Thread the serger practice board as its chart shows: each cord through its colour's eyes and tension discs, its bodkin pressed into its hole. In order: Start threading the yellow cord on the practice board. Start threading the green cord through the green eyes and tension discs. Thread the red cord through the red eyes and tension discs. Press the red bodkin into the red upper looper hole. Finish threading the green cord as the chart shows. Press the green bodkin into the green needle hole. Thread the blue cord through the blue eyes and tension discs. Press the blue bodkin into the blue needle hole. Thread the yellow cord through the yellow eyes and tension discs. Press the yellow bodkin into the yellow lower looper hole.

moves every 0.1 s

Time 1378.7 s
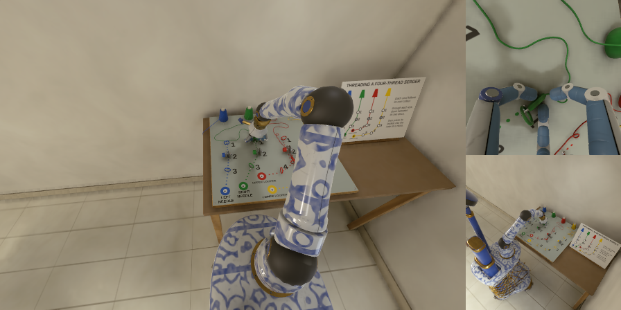C551 R529664405495594534580483558023t500481632i517510632m483510632e548556320 E494551

R500501502498498499500
hold
hold
Rt500503500i498499500m502499500
Rt500505500i496497500m504498500
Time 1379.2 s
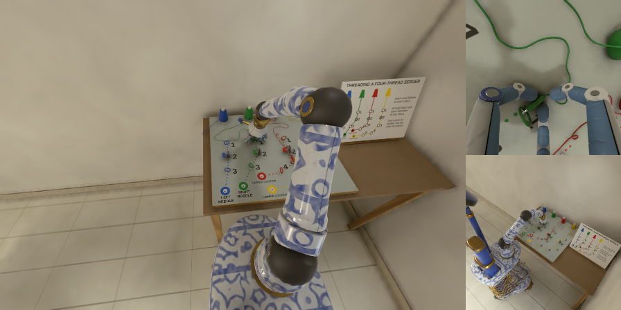C551 R529664405496594533579483559022t500481632i517510632m484509632e548557321 E494551

hold
Rt500504500i496497500m504498500
Rt500500499i499499499m501499499
Rt500500499i498499499m502499499
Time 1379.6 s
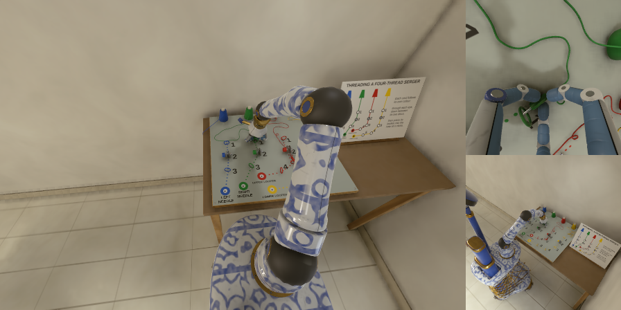C551 R529664405496594533579483559013t500486632i513507633m487508633e548557321 E494551

Rt500501499
Ri498499499m502499499
hold
hold
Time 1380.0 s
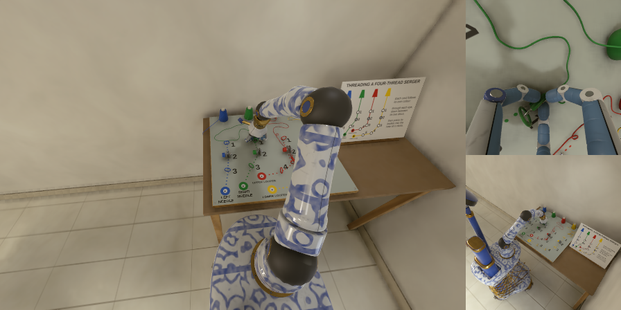C551 R529664405496594533579483559012t500486632i512506632m488507632e548557321 E494551

R500499499
R500498499
R500498498
R500499497
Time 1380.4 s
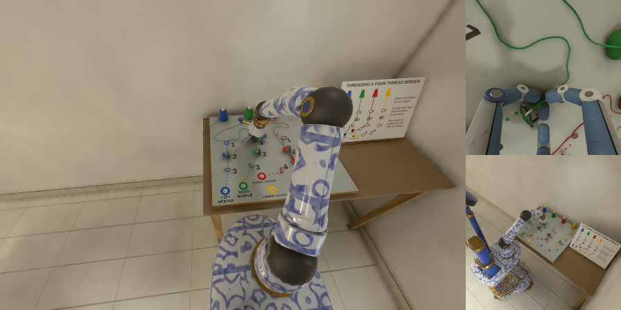C551 R529664405496594533579483559011t500486632i511506631m488507632e548557320 E494551

R500500497
R501500497m501498500
hold
R500500500
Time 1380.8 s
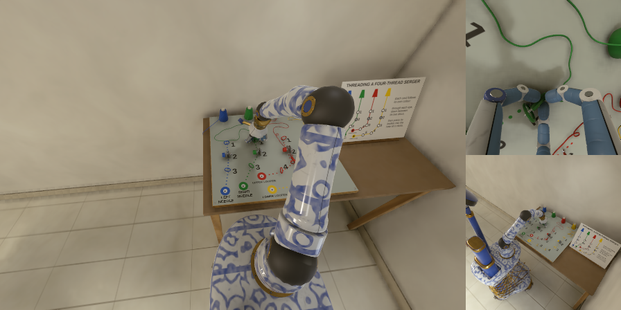C551 R529663404496594533579483559011t500486632i511506631m488507632e548556320 E494551

R500501500
R500501500t500502500
R500501500i499500500
Rm502498499
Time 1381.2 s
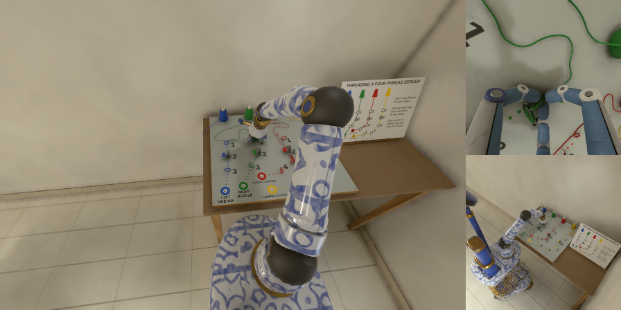C551 R529664404496594533579483559011t500486632i511506631m488507632e548556320 E494551

hold
hold
R500500500502500500500
R500500499504500501500
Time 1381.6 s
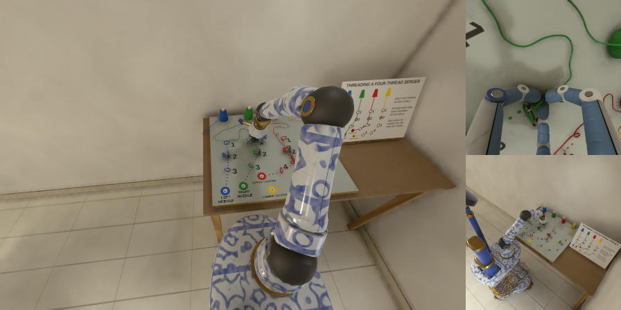C551 R529664404496594534579482558010t500487632i511506631m489507633e548556320 E494551

R500500499505500501500
R500500500506500500500
R500500500506500500500
R500500500505500501500
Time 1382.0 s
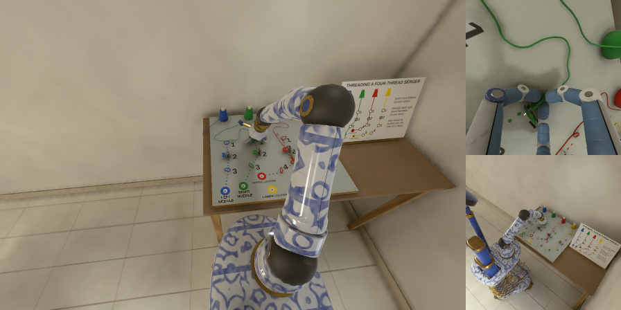C551 R529664404495591542579478557010t500486633i511506631m489507633e546554318 E494551

hold
hold
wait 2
Rt500501499m501499499
Rt500501500m501500500
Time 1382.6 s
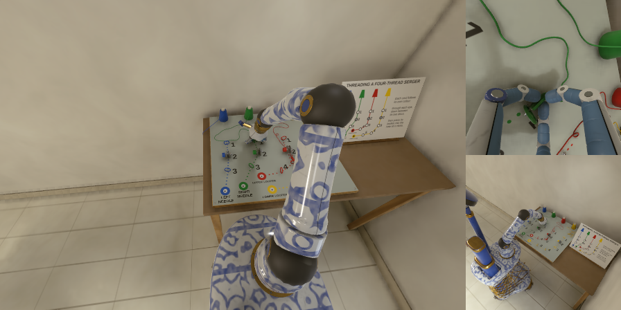C551 R529664404494590544580478556010t500486633i510506631m489507633e546553317 E494551

Rt500499500i501500500m499500500
Ri501501500m499500500
Rt500499500m499500500
hold
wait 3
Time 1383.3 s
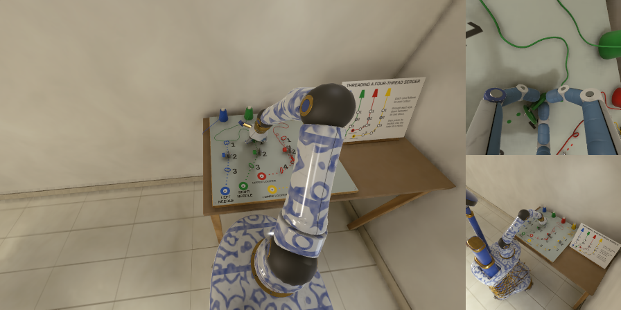C551 R529664404494590544580478556013t500485633i511507632m488508633e546553317 E494551

hold
Rt500498500i502501500m498501500
hold
hold
hold
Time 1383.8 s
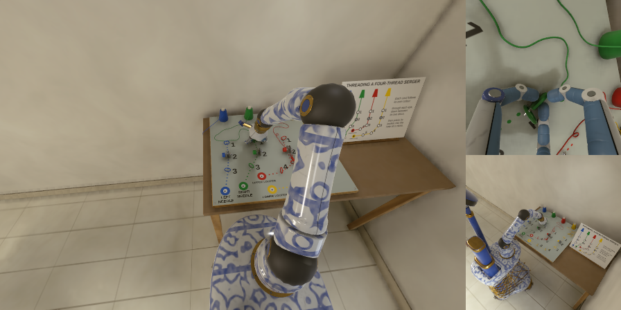C551 R529664404494590544580478556016t500484633i513508632m486509633e546553317 E494551

hold
hold
hold
hold
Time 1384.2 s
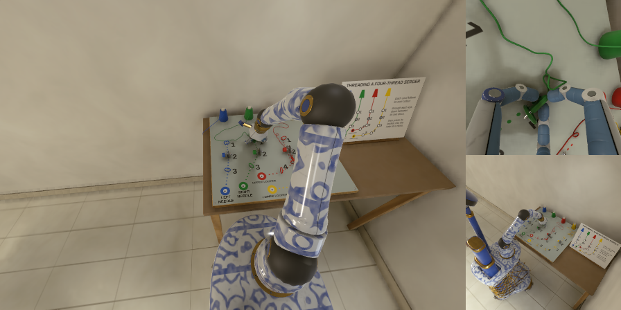C551 R529664404494590544580478556016t500484633i513508632m486509633e546553317 E494551

hold
hold
hold
hold
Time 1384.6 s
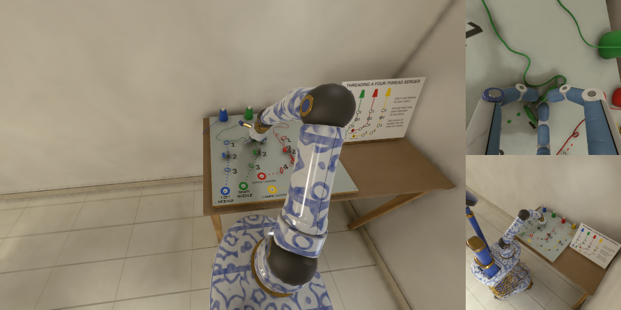C551 R529664404494590544580478556016t500484633i513508631m486509633e546553317 E494551

hold
hold
hold
Rt500502500i500499501m502498500
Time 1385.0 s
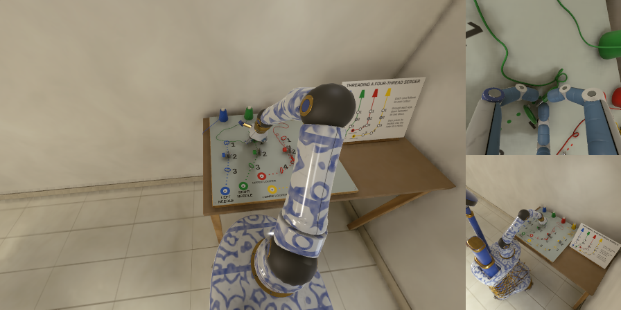C551 R529664404494590544580478556016t500484633i513508631m486509633e546553317 E494551

Rt500501499m501499499
Rt500502499i499499500m502498499
Rt500502499i498499499m502499498
Rm502499499
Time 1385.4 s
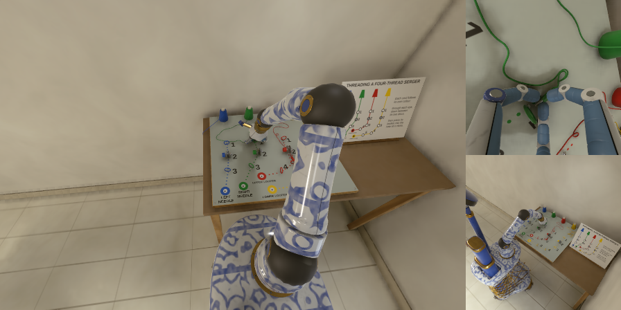C551 R529664404494590544580478556013t500486632i513507632m488507632e546553317 E494551

hold
hold
hold
Rt500501500
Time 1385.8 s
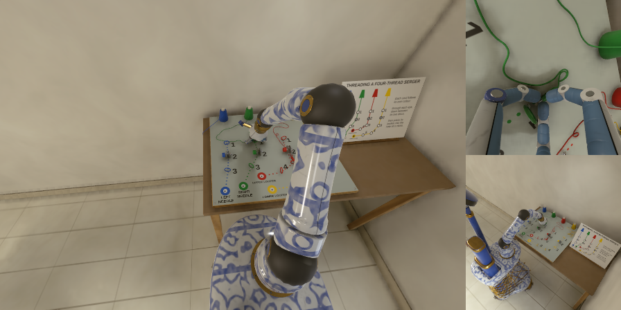C551 R529664404494590544580478556011t500486632i512507631m489507631e546553317 E494551

hold
Ri499500500
Rm501499500
hold
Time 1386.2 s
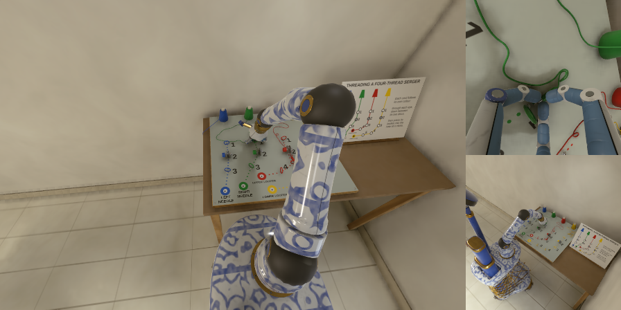C551 R529664404494590544580478556010t500487632i511507631m489506631e546553317 E494551

hold
Rt500501500
hold
Ri499499500m501500500
hold
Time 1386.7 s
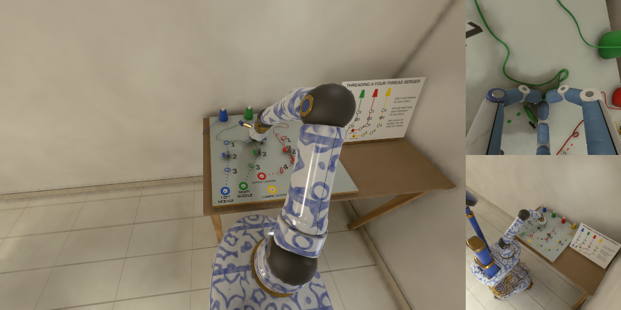C551 R529664404494590544580478556009t500488632i511506631m489506632e546553317 E494551

Rm501499500
hold
Ri499500500m501499499
Rt500501500
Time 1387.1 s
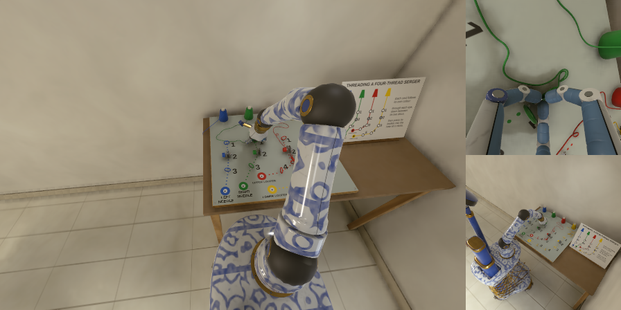C551 R529664404494590544580478556008t500488632i510506631m490506632e546553317 E494551

hold
Rm501500500
hold
Rm502499500
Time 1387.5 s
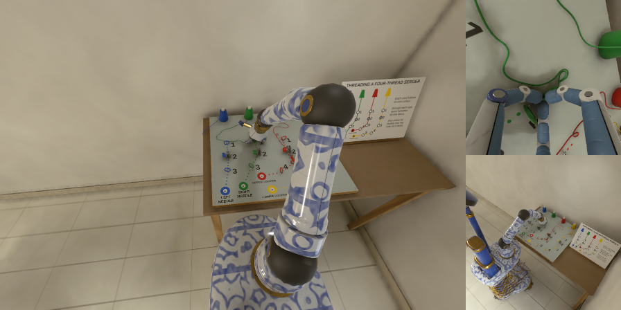C551 R529664404494590544580478556007t500489632i510506631m490506632e546553317 E494551

Ri499499500
hold
hold
Rt500501500
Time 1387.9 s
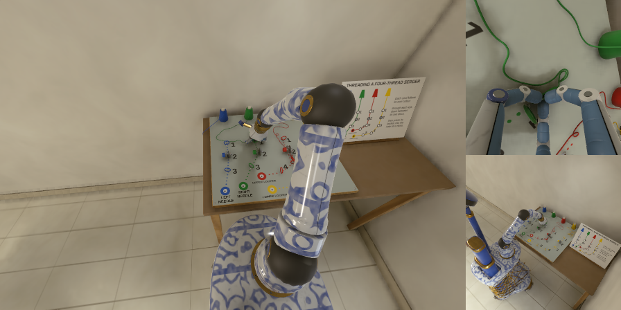C551 R529664404494590544580478556006t500489632i510505631m491505632e546553317 E494551

hold
hold
Ri499500501
hold
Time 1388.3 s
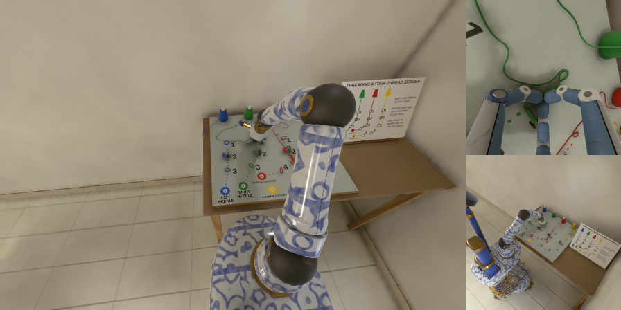C551 R529664404494590544580478556005t500490632i510505631m491505632e546553317 E494551

hold
Rm502499499
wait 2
Ri499499500
hold
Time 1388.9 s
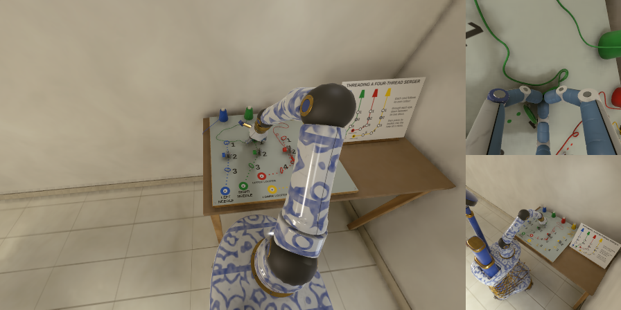C551 R529664404494590544580478556005t500489632i509505631m491505632e546553317 E494551

hold
Rt500501499
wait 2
R500501500
hold
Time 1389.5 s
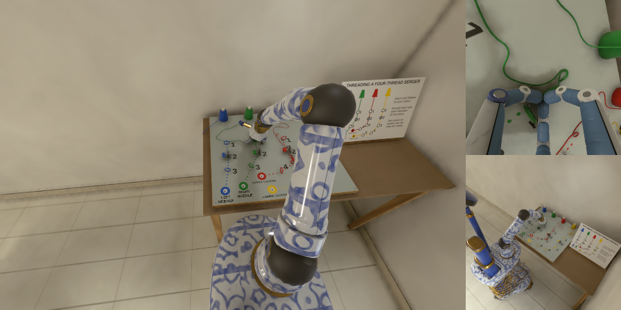C551 R529664404494590544580477556005t500489632i509505631m491505632e546553317 E494551

hold
hold
R500501501
R500501502
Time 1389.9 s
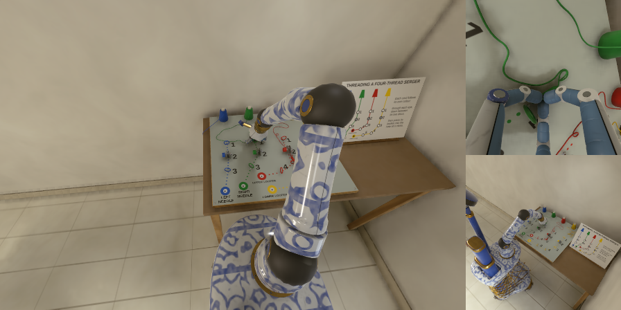C551 R529664404494590544580478556005t500489632i509504631m491505632e546553318 E494551

R500501502
R499501502
R499501502i500501501
R500501503
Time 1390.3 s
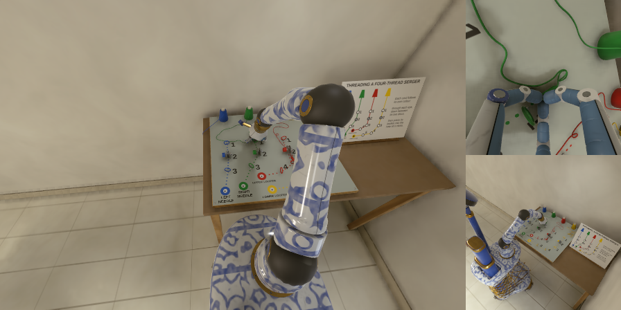C551 R529664405494590544580478556004t500489632i509504630m491505632e546554318 E494551

R500501502
hold
Rm501498499
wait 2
R500501500
R500501499
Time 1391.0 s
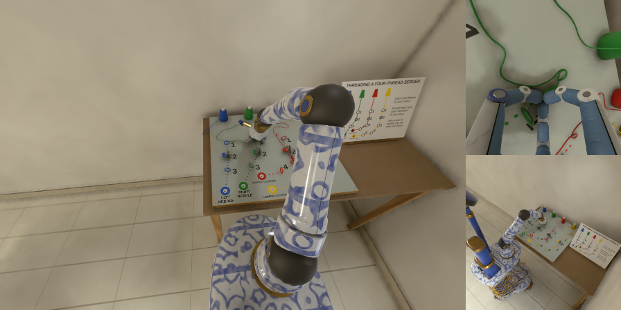C551 R529664405494590544580477556005t500490632i509504630m491505632e546554318 E494551

R500501498m502499499
R500501498
R500501498
R501501498
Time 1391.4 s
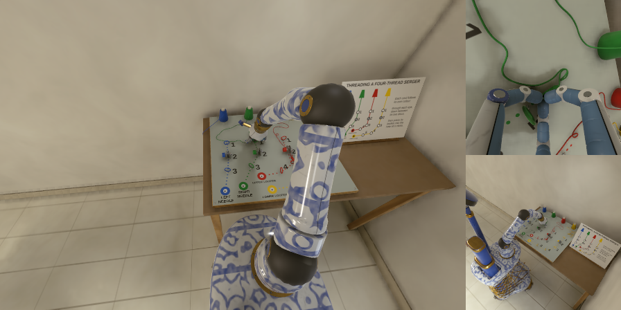C551 R529664404494590544580477556005t500490632i509505631m491505632e546554318 E494551

R501501498
Rt500501500m501500499
hold
hold
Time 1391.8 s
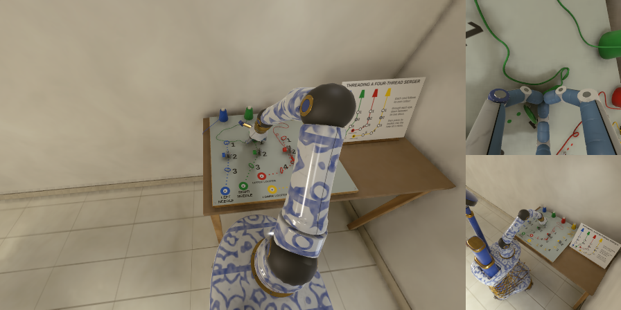C551 R529664404494590544580478556002t500491631i508505630m492504631e546553317 E494551

Ri500500501
hold
R500500500i500500501
hold
hold
hold
R500501501
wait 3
Rt500499500i501501501m499500500
Rt500495501i504502502m496502501
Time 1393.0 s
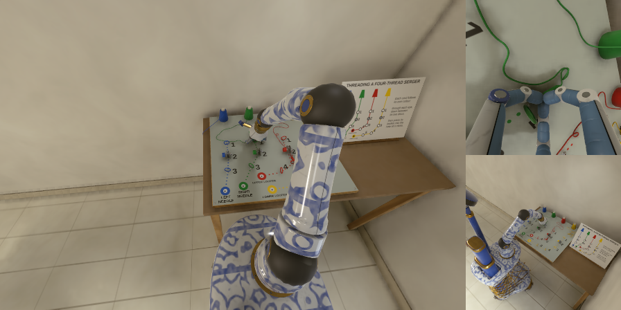C551 R529664404494590544580478556002t500491631i508504630m492505631e546553318 E494551

Rt500492501i507504502m493504501
Rt500492501i508504502m493504501
Ri507504502m495503501
Ri505503502
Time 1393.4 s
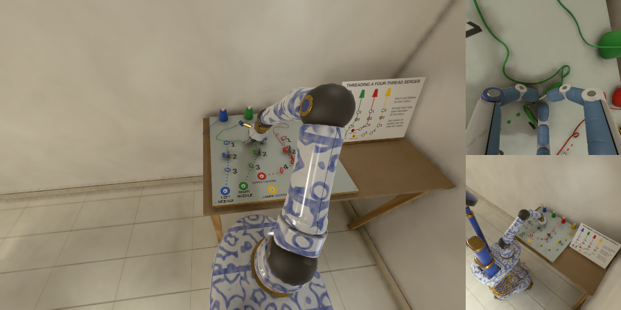C551 R529664404494590544580478556018t500483632i515508632m486508632e546554318 E494551

Ri502501501
Rt500499501i499500500
R500499504i499500499m498501501
R500498510t500499501
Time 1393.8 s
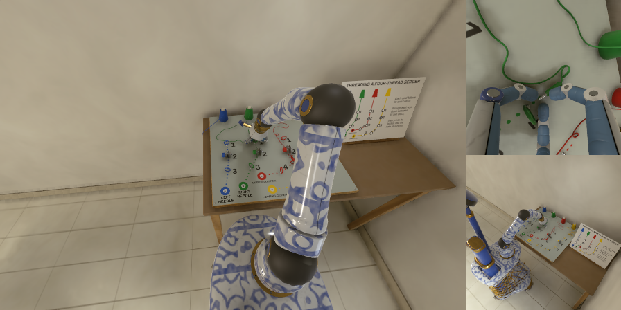C551 R529664405494590544580478556020t500482632i516509633m485509632e546554318 E494551

R501499514
R501501515m500499500
R500501511m501500500
hold
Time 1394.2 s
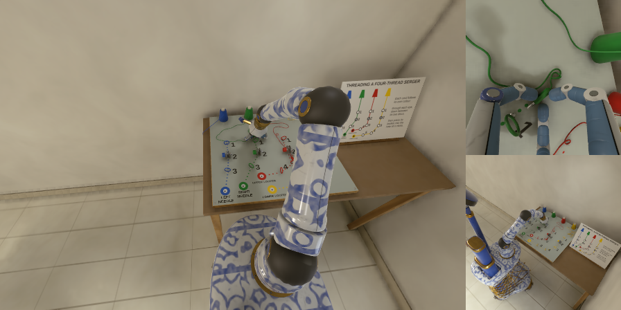C551 R529664410494590544580478556021t500482633i516509632m484509633e547557321 E494551

Rt500501500
Ri500499500m501499500
Rt500505500i496497500m504497500
Ri500500501
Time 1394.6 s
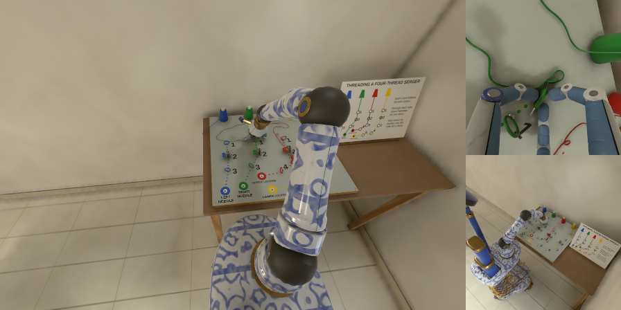C551 R529664411494590544580478556018t500483633i515509632m486508633e547557321 E494551

Rt500505500i501501500m504498500
Rt500501499i497499499m503498498
Rt500503497i493496496m505497496
Rt500505496i491494495m507495494
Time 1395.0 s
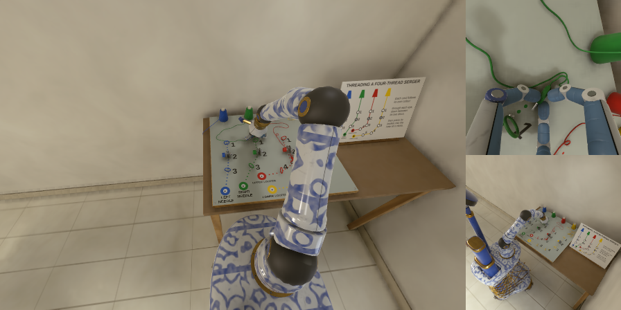C551 R529664411494590544580478556012t500486632i513507632m489507632e547557321 E494551

Rt500505497i493496496
hold
Rm506495496
Rt500505497i498499500
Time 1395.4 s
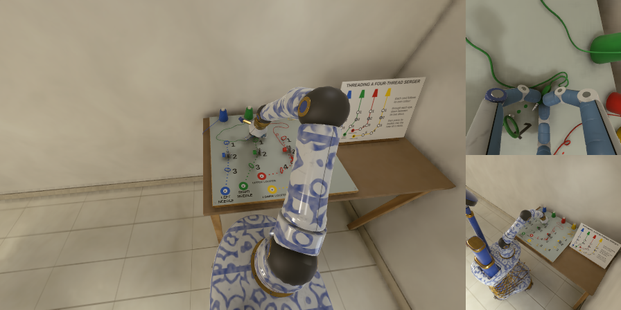C551 R529664411494590544580478556006t500487632i507504628m490507632e547557321 E494551

hold
hold
hold
Ri500500502
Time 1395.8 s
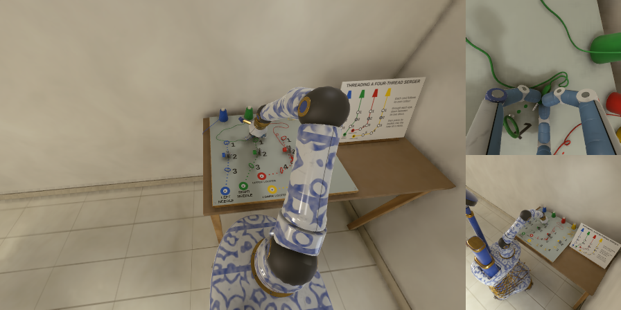C551 R529664411494590544580478556005t500487632i506503627m490507632e547557321 E494551

R500496500t500504498m505495496
R500489500i501501502m505496497
R499483501499500500500i501501502m504496497
R498479501498500500500t500503498i502501502m503496497
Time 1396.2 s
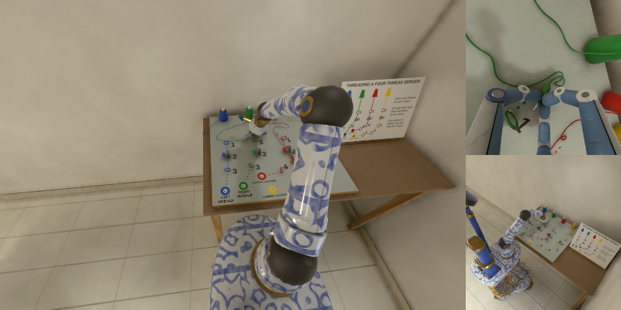C551 R529660411494590544580478556005t500487633i506504628m491508633e547555319 E494551

R497476501497500500500t500502499i503502503m502497498
R497475501496501500500
R496476502495501500500t500501499m501497498
R495477503494500499500m500498499
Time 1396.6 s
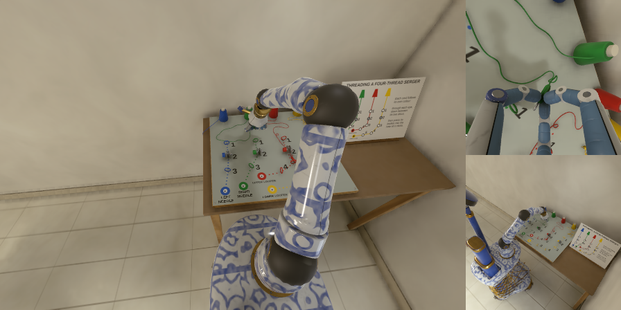C551 R528649411495592538580481557007t500487633i509505631m490508633e547553317 E494551

R494477503494500499500i501501501
R494477503494501500500
R494476503494501500500t500502499m502498498
R494477503493501499500m503498498
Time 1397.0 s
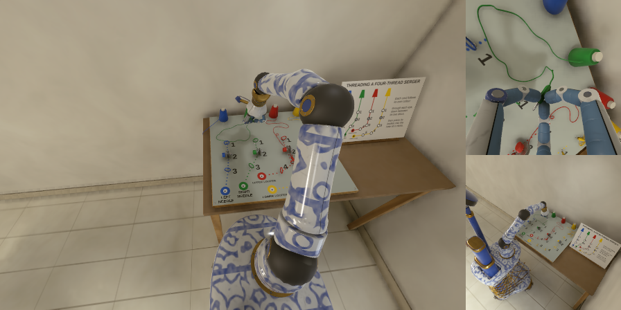C551 R525639412496595530580485558008t500487633i509506631m490507633e545554318 E494551

R493478503492501499500i499499500
R493478503492501499500i499499499
R494478503493501499500e494512513
R494480503493501499500e494514514
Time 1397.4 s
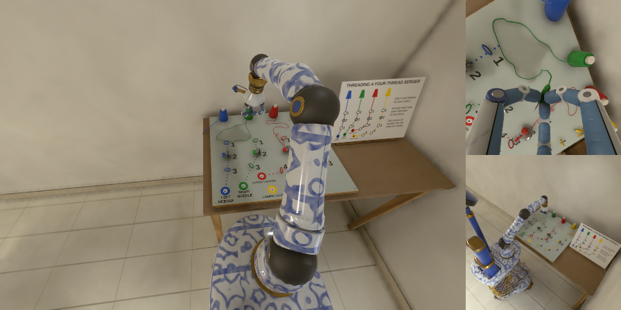C551 R522629413498598519581491558008t500487633i509505631m490508633e542558323 E494551

R495485503494501499500
R497493501i500500501m502497499
hold
hold
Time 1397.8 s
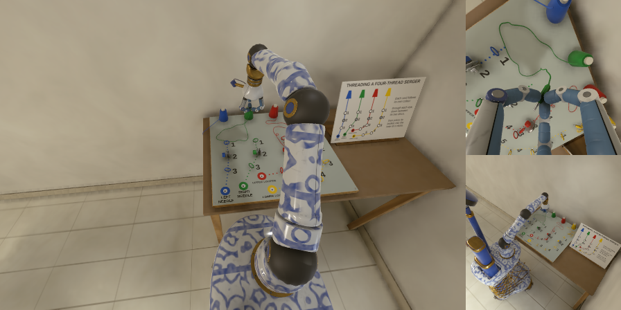C551 R521625414499599514582493558008t500487633i509505631m491508633e540561326 E494551

Rm501498499
Ri501500500
Rt500501499
Ri501501500m500498499
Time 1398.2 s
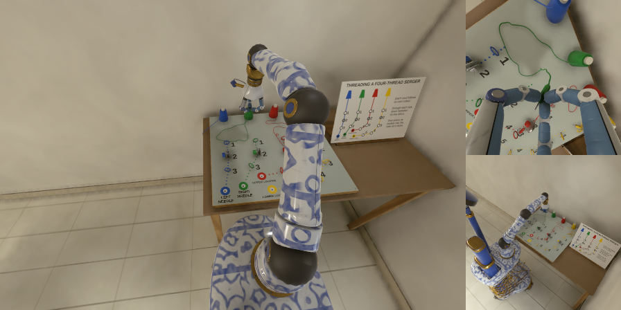C551 R521625414499599514582493558008t500487633i509505631m490508633e540561326 E494551

Ri501501501
hold
Rm501498498
Rt500502499i499500499m502498498
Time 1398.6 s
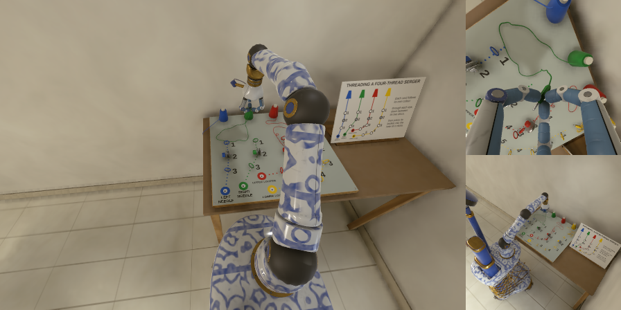C551 R521625414499599514582493558009t500487633i510506632m490507633e540561326 E494551

hold
R500499500500503500500i499499499m503498498
R499499500499510500500
R499500500499515500500
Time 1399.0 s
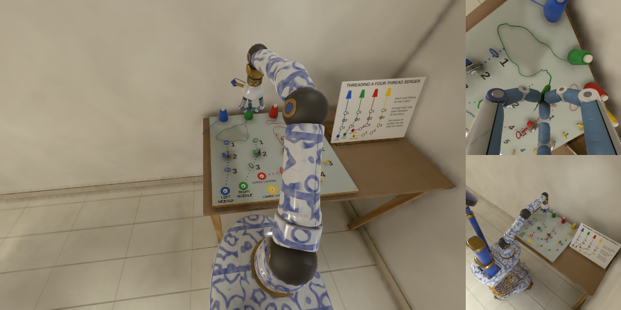C551 R521625414499599513585493552008t500487633i509505631m490508633e539561326 E494551

R500501500499517500500
R501500500498518500500
R499500500498518500500
R499500500499518500500
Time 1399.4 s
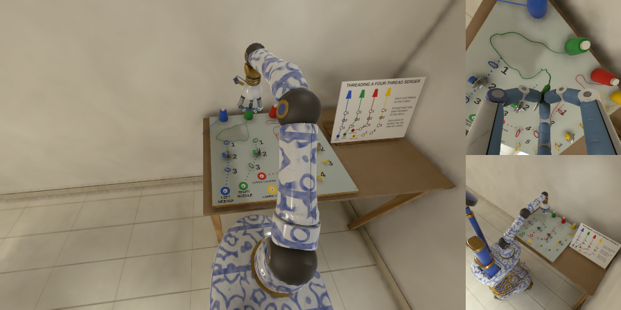C551 R521625414503599511596494527008t500487633i509505631m491508633e537562327 E494551

R500500500499517500500
R500500500499517501500
R500500500499517501500
R500499500499517500500
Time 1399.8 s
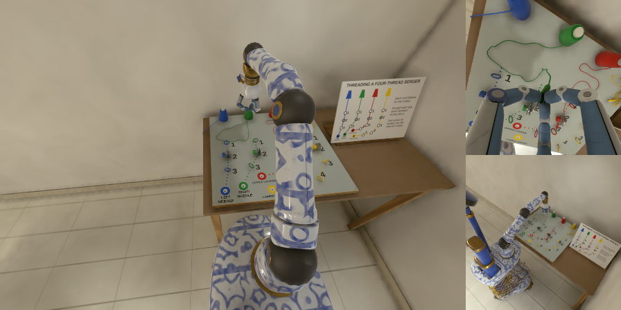C551 R521625414504600509600496501008t500487633i509505631m491508633e534563328 E494551

R500500500499517500500i499501500m501497499
R500500500499518501500
R500500500499518501500
R500500500499517501500
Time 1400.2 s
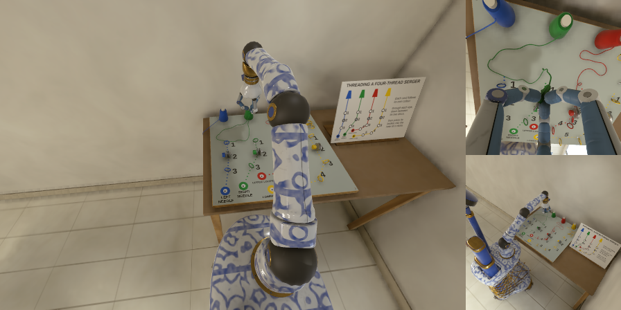C551 R521625414505600506597496475008t500487633i509506631m490508633e532565330 E494551

R500500500499517501500i501499500
R500499500499517501500
R500500500499517501500
R500500500499517501500
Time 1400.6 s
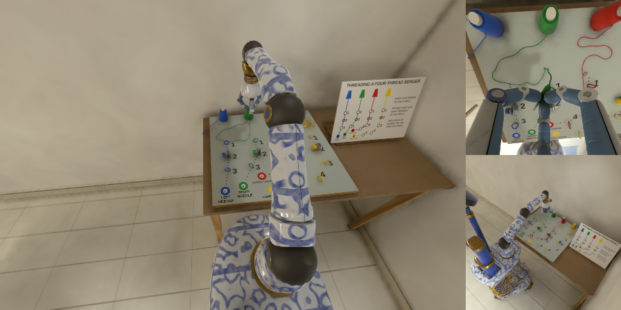C551 R521625414505600503587497450008t500487633i509505631m490508633e531567331 E494551

R500500500499517501500
R500500500499518501500
R500500500500518501500
R501500500500517501500
